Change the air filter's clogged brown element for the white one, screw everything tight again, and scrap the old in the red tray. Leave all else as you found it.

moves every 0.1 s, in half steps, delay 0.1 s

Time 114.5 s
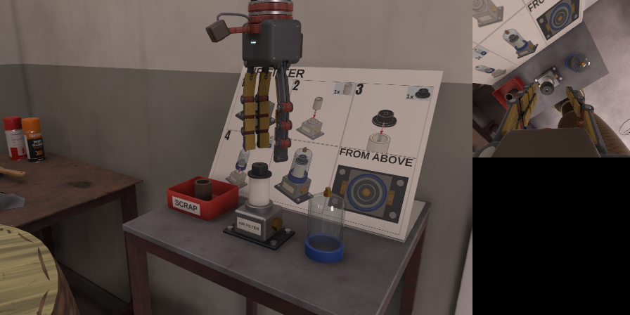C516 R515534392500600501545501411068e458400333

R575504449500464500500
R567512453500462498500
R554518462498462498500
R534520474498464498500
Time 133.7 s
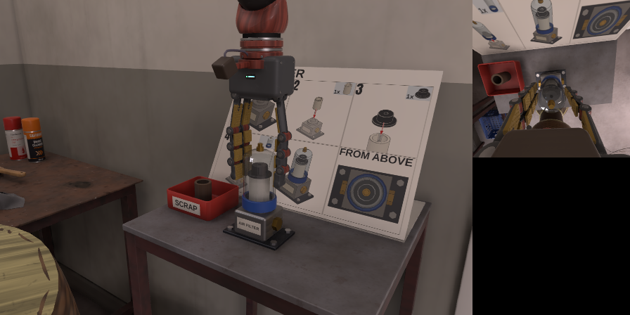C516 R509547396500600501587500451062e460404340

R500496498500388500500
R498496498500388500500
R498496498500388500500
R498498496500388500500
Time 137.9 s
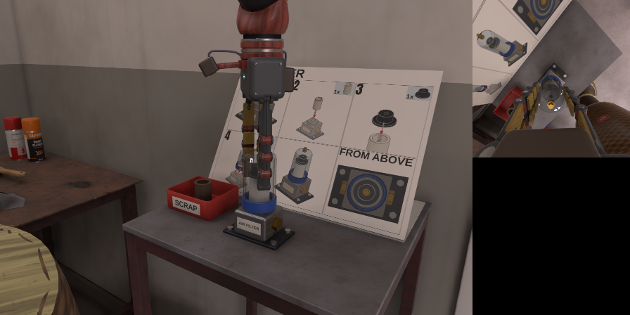C516 R509548396500600501493501400052e460404340

R500496498500614500500
R500496498500616500500
R500496498500616500500
R500496498500616500500
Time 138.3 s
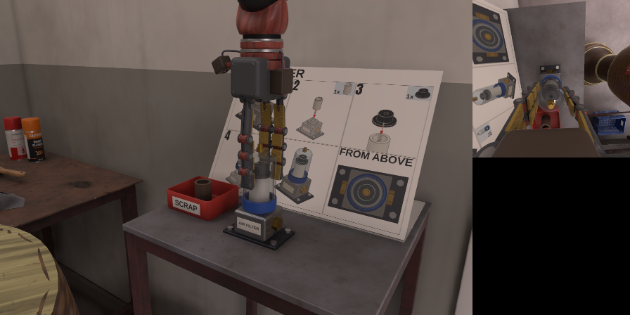C516 R509548396500600501423501436052e460404340

R500496498500614500500
R500496498500614500500
R500496498500614500500
R500496498500616500500
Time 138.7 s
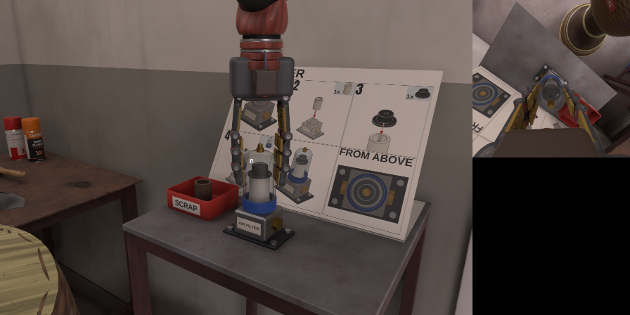C516 R509548396500600501401500511052e460404340

R500496498500592500500
R500496498500548500500
R500496498500514500500
hold
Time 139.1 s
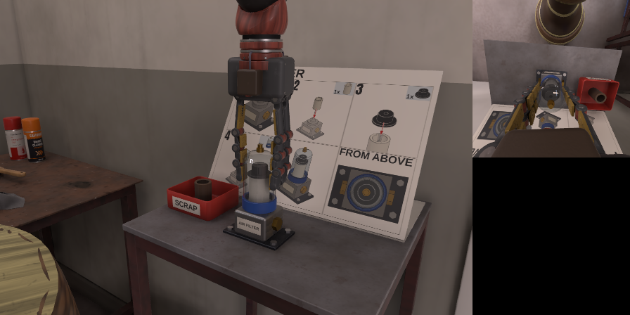C516 R509548396501600501414500550052e460404340

hold
R500496498500500500510
R500496496500498500500
hold
R500496498500494500500
R500496498500486500500
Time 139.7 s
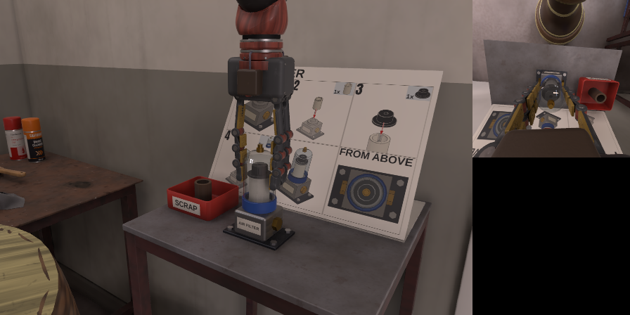C516 R509548396501600501413500549054e460404340

R500496496500472500500
R498498496500440500500
R498498496500408500500
R498498496500390500500
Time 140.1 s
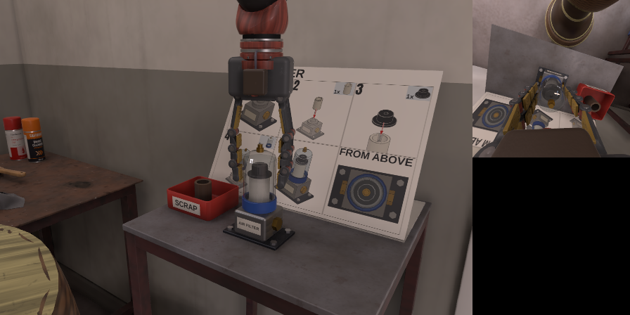C516 R509548396501600501401501512062e460404340

R500496496500388500500
R500496498500388500500
R500496498500388500500
R500498498500388500500
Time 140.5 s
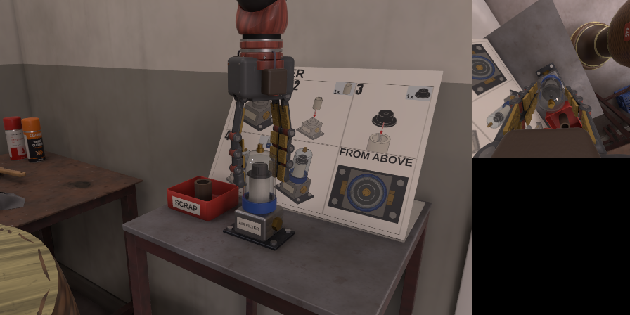C516 R509548396501600501421501438062e460404340

R500498496500388500500
R500496496500388500500
R500496496500388500500
R500496498500388500500
